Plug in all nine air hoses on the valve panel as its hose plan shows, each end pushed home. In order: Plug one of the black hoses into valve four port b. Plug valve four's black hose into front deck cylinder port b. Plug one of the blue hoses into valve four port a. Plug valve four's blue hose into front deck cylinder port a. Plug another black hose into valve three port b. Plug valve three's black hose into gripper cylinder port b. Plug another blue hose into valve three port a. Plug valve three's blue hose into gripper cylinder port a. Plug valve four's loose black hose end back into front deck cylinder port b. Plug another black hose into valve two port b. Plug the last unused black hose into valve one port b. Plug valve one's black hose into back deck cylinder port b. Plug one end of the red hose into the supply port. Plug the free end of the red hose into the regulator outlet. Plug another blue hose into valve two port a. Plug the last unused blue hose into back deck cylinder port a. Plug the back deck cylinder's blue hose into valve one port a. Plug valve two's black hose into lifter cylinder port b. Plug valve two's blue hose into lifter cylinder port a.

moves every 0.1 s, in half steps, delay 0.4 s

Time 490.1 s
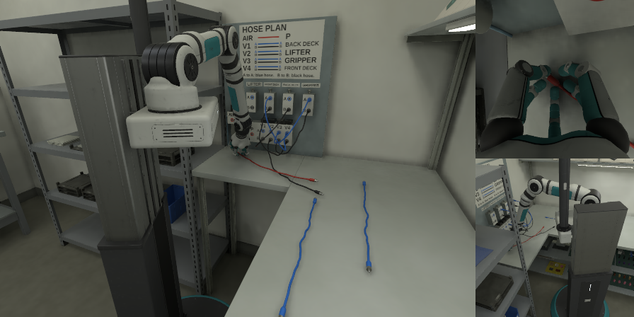C522 R499626595492580560511560421030t500477647i522493646m514519646r487518646l478493646e486488508

R499500494m497498499l503501499
Rt500502500
Rt500500501i501500501m499501501r501500500l499500501
Rt500501500i499500500m498499499r503499499l501500500
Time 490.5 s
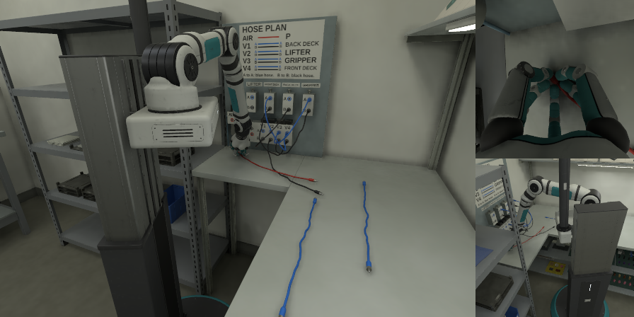C522 R499627594492580560511560421018t500481644i515495644m511513644r490512644l485495644e487489508

Rt500502500r503498499
Ri497501499m497498499r504498499l502501499
Rl502501499
Rt500496503i505498504m502505503r498505503l495499504
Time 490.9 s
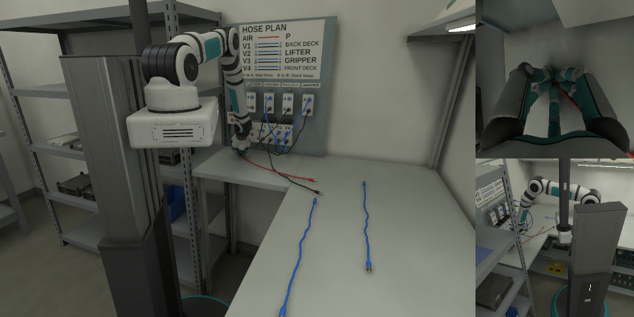C522 R499628594492580560511560421016t500483644i513496643m510512644r490511644l487496643e487489508

Rt500499503i503499504m500502503r500502503l497499504
Rt500501502i501500503m499501503r501501502l499500503
Rt500504500i498501501r502499501l503501501
Rt500504500m497498501r502499501
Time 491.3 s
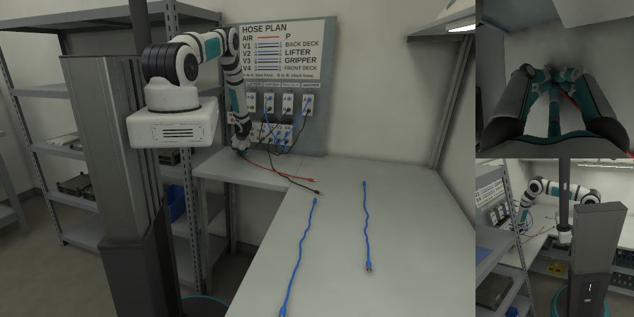C522 R499628594492580560511560421013t500485644i511496643m510511644r491510644l488496643e487489508

Rt500503499i496501498m497498499r503498499l504501498
Rt500506497i491503495m494494496r507494496l509503495
Rt500501500i499500500m498500500r502501500l501500500
R498498496t500499501i501500501m498500501r502501501l499500501
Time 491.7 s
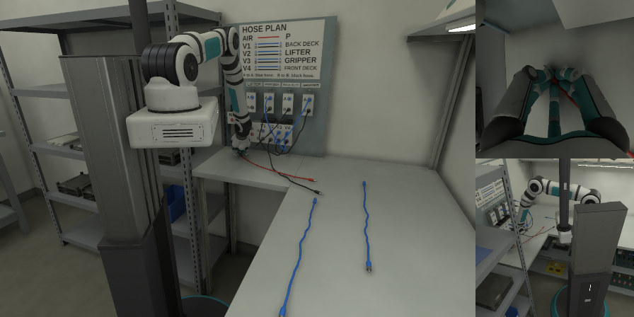C522 R499627594492580560511560421014t500485647i514495647m510512646r490511646l486495647e487488508

R498494496m497501501r502502501
R498490493r503501500
R496484489r504501499
R492474484m496499499
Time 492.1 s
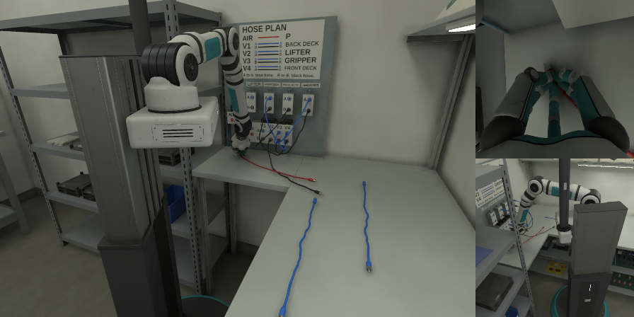C522 R499627594492580560511560421010t500488646i511496646m509510646r491509646l488496646e487488508

R490464480r505500499
R490460480m496498498r505500498
R490460480m496498498
R490462480r506500498
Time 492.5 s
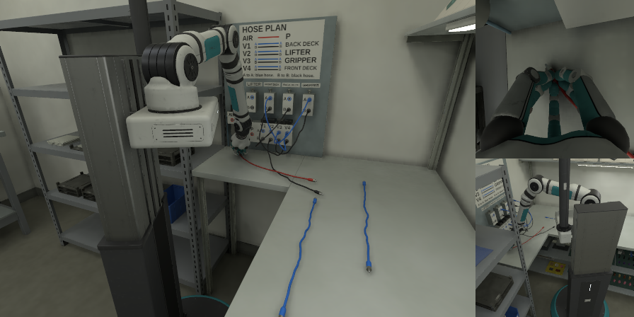C522 R499625592492580560511560421012t500487647i512496647m509512648r490511648l487496647e486484508

R490466480m496498498r506500498
R494476485m495498497
R496488492r507500498
Rm495497497
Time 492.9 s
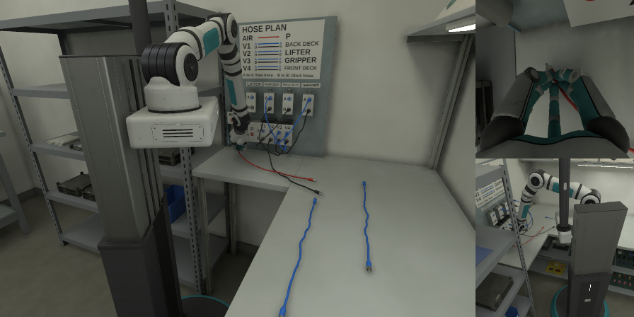C522 R497617588492580560511560421012t500487647i512496647m509511648r491511647l487496647e485475505

Rr507499498
hold
R500498497m494497497
hold
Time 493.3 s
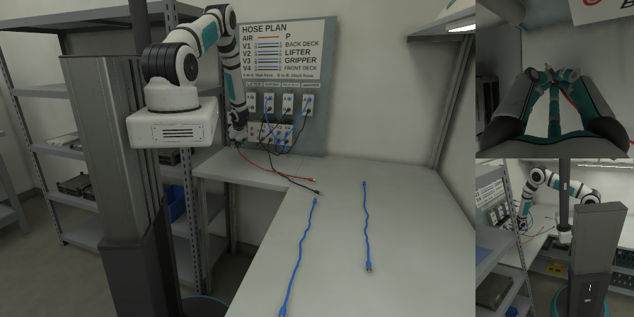C522 R496612586492580560511560421011t500487647i512496647m509511647r491511647l487496647e485472504

Rm493497497r507500497
hold
R500494497496504499500
R505488496491508498500
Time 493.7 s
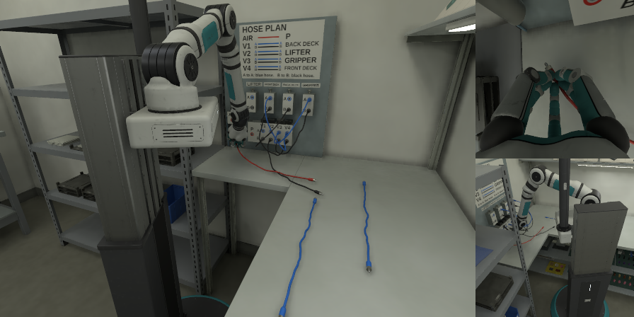C522 R496613586492580560511560421011t500487647i512496647m509511647r492510647l487496647e485472504

R509480494486512495500m493496497r508500498
R512474494482518491500
R514470495482522487500m492496496
R515470494485524484500
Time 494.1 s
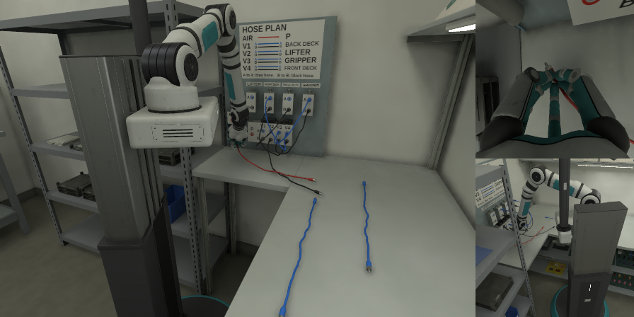C522 R496612586493581558509558419011t500487647i512496647m509511647r491510647l487496647e484471503

R513472492487526480500r508500497
R513474492488526479500
R515478496492526477500r509500497
R516482502496526475500
